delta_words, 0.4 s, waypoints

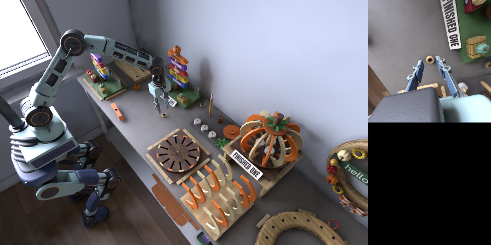R -131 986 894, 0 100 1, 77 0 64, 40. Base. Camera 1053, -1 78 62, 100 1 0

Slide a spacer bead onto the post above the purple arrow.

R right 7 down 45 near 7 tipaway 0 B500500500
